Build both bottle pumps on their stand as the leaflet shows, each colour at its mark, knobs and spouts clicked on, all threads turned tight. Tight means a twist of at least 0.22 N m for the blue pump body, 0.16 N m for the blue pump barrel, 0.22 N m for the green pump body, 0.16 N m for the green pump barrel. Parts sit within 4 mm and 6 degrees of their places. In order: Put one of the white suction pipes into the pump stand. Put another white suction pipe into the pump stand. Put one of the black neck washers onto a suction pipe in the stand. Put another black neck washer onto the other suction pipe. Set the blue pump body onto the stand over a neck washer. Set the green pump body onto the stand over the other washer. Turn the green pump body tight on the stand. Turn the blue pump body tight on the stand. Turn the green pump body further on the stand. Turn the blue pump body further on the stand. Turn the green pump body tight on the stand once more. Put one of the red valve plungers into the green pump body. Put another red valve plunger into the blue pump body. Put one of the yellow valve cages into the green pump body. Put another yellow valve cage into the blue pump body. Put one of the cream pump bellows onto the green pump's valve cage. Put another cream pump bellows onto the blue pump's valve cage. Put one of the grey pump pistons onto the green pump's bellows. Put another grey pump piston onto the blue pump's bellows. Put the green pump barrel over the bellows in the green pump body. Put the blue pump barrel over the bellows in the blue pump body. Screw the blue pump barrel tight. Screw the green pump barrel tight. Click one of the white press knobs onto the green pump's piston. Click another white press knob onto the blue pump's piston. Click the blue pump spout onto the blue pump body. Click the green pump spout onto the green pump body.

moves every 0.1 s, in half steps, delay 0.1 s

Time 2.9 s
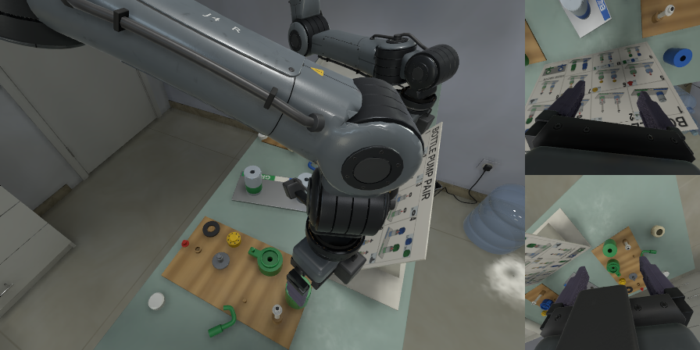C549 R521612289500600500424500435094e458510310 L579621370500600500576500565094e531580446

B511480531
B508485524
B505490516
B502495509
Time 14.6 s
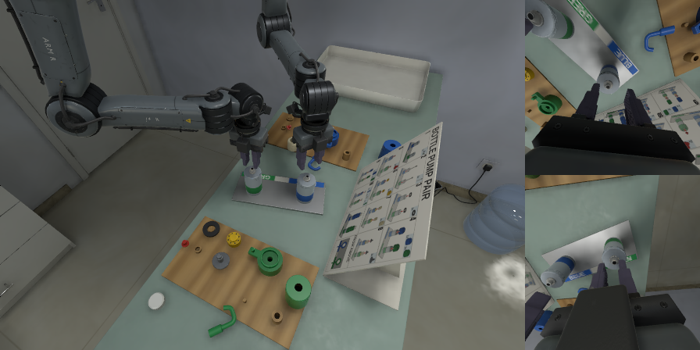C549 R488645385500600500407500538023e402580367 L530642383500600499592500538053e507583470

R512470435500500500540 L535524598498524502500
R513482419500500500540 L539536607498526502500
R514494413498500500540 L545540610496528501500
R512504413 L547540606494528501500
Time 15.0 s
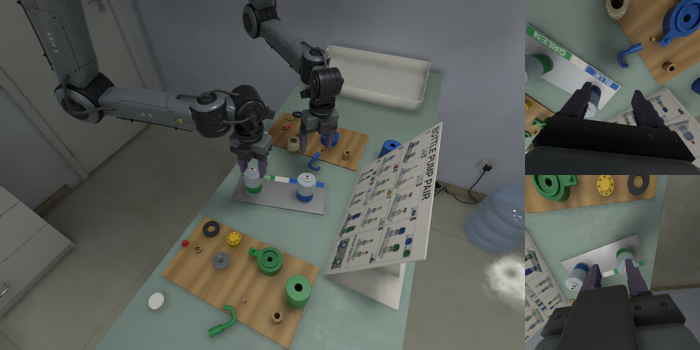C549 R490639369500600501407500538053e401580378 L538648406499600497598502520073e496580482

R512512413 L549538607494530501500
R512518415 L553536607494532501500
R512524415 L555534608494530501500
R511532419 L556530606494530501500
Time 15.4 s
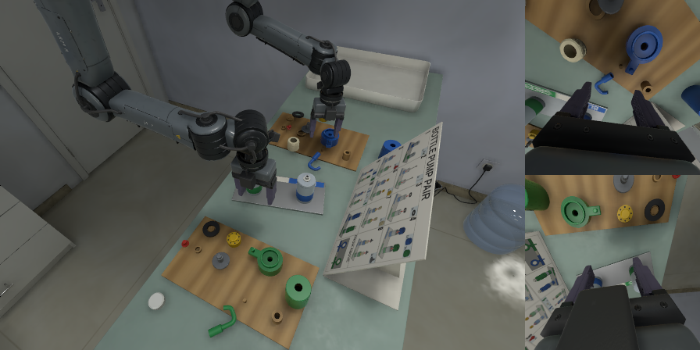C549 R492643350500600500407500538071e409581381 L550656430496600492600504496073e484577482

R510540425 L556526606492528501500e536514492
R506546432 L557524608492526501500e556512514
R506550446 L560522607494524499500e566508530
R504550458 L557520598494522499500e568502541
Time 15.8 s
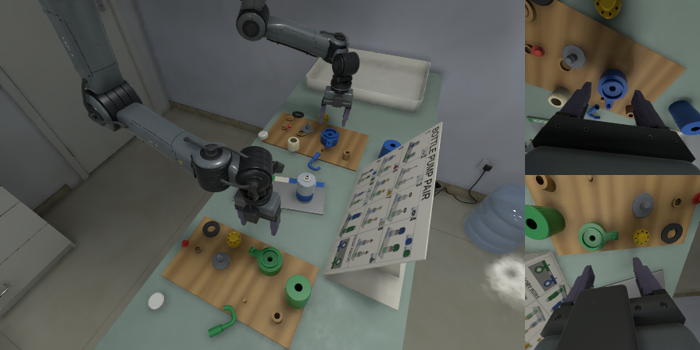C549 R494652334500600500407500538071e416583375 L562662454494599487597503474073e491580480

R501546474 L550518584496520499500
R501540486 L539518566496516499500
R499532494 L523522541498510500500
R498522498 L511524518500504500500
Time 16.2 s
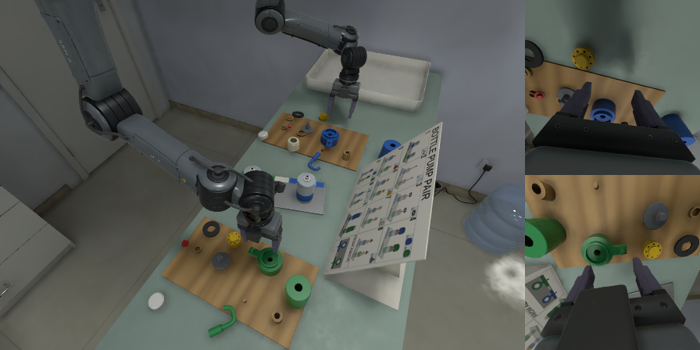C549 R495662329500600500407500538071e418583367 L572667471492598485592501461073e504579490

R500512500 L501516504
L500504502500500500500
hold
hold
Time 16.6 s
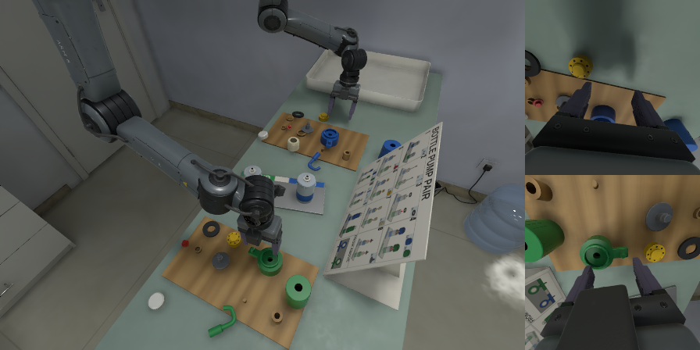C549 R495664329500600500407500538071e418583365 L573669472492598484592501460073e507578491

B499500500
B492498500
B479494500
B465491500
B454488500
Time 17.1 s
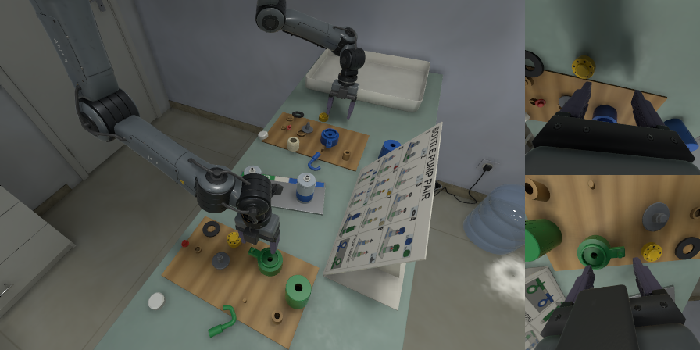C549 R492664330501600500407501538071e414583367 L570669473492598484592501460073e503578493

B447485500
B446485500
B448486500
B454487500
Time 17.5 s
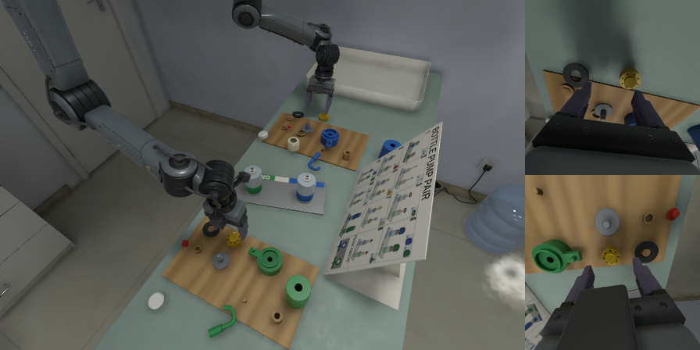C549 R470664341500600500407500538071e394583378 L548669485492598484592502460073e482578504

B465490500
B479494500
B492498500
hold
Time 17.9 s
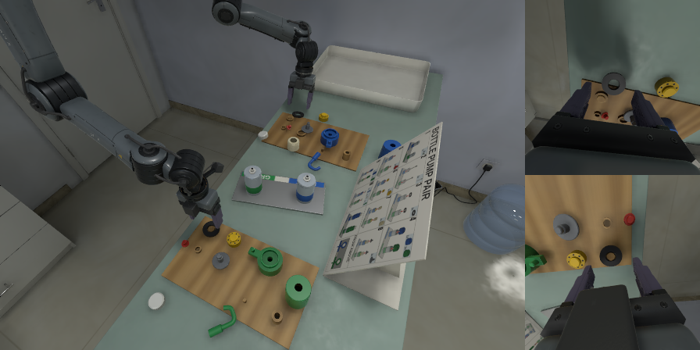C549 R454664349500600500407500538071e378583385 L533669493492598484592501460073e467578512

hold
hold
hold
hold
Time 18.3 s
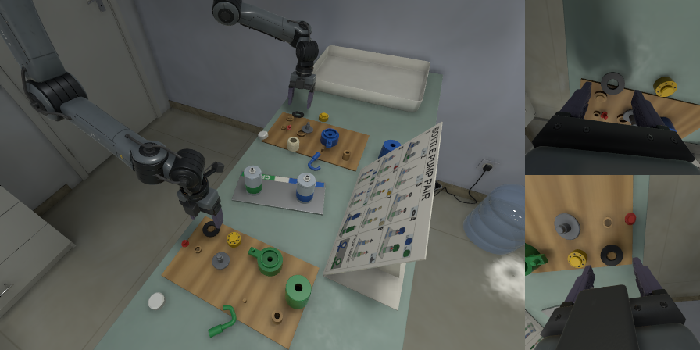C549 R455664349500600500407500538071e378583385 L534669492492598484592501460073e467578512

R500502500 L500502500
R500514500 L499512496
R502530498 L499524494498500500500
R503546496 L499536492
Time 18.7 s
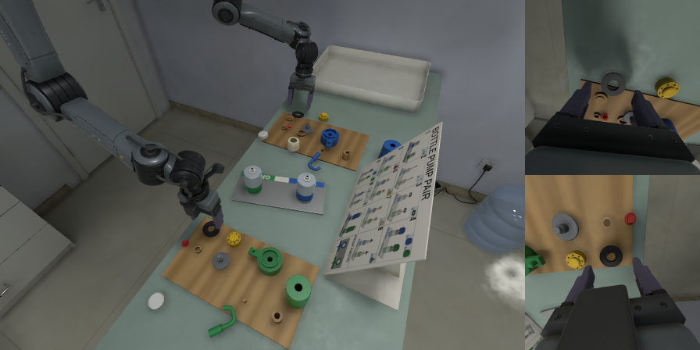C549 R455666349500600500407500538071e379583385 L534670492492598484592501460073e467578512

R502556498 L498544491
R502546500 L497536493
R500526500500500500500 L499520496
R500510500 L500508498
